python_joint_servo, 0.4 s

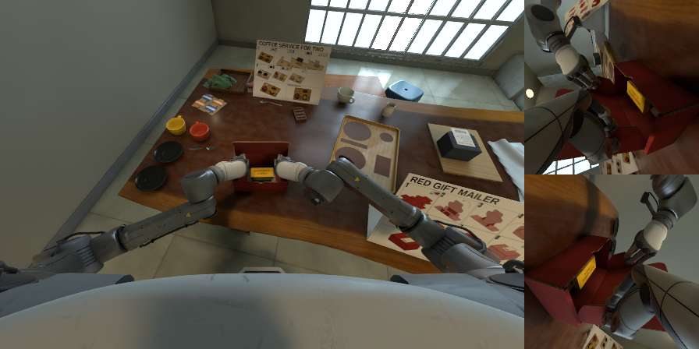R joints 16 40 -38 114 -160 32 132, 570 -89 155, 87 -6 -49, 7 100 0, 0, tips 16 34 133, 24 47 133, 6 48 131, -11 44 66. L joints 15 40 -57 114 -15 -31 -17, 573 94 156, 87 5 -48, -6 100 0, 0, tips 16 -36 132, 24 -50 132, 7 -48 131, -11 -43 67. Torso joints 821. Base. Head 0 57. Camera 123 0 756, 54 0 -84, 0 -100 0
right.servo_j([0.287, 0.699, -0.671, 1.982, -2.798, 0.567, 2.311])
right.gripper.move(0.000)
right.move_thumb(0.016, 0.034, 0.133)
right.move_index(0.024, 0.047, 0.133)
right.move_middle(0.006, 0.048, 0.131)
right.move_ring(-0.011, 0.044, 0.066)
left.servo_j([0.263, 0.690, -0.989, 1.990, -0.265, -0.547, -0.304])
left.gripper.move(0.000)
left.move_thumb(0.016, -0.036, 0.132)
left.move_index(0.024, -0.050, 0.132)
left.move_middle(0.007, -0.048, 0.131)
left.move_ring(-0.011, -0.043, 0.067)
torso.move(0.821)
base.move(0.000, 0.000, 0.000)
head.move(0.000, 0.998)

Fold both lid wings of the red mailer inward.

right.servo_j([0.030, 0.526, -0.553, 1.841, -2.877, 0.196, 1.920])
right.move_thumb(0.019, 0.065, 0.120)
right.move_index(0.019, 0.033, 0.126)
right.move_middle(0.005, 0.040, 0.127)
right.move_ring(-0.011, 0.045, 0.061)
left.servo_j([-0.057, 0.397, -0.692, 1.739, -0.729, -0.107, -0.416])
left.move_thumb(0.019, -0.064, 0.120)
left.move_index(0.020, -0.037, 0.128)
left.move_middle(0.005, -0.034, 0.124)
left.move_ring(-0.011, -0.044, 0.062)
head.move(0.002, 0.997)
